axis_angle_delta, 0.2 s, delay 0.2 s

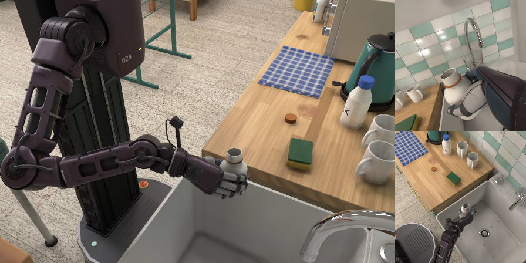R 521 -193 154, 52 73 -44, 84 -52 14, 50, tips 12 8 104, 18 69 105, 3 72 105, -10 73 102, -23 69 91. Camera 679 -678 703, -35 67 -65, 89 46 0

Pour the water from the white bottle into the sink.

position: 0.8 -8.5 0.0; rotation: -0.91 -0.25 -0.34 18.9; gripper: 3.6; thumb: -0.1 2.3 -0.4; index: 0.0 -1.1 -0.1; middle: 0.0 -0.7 -0.1; ring: 0.0 -0.3 0.0; little: 0.1 -0.1 0.0
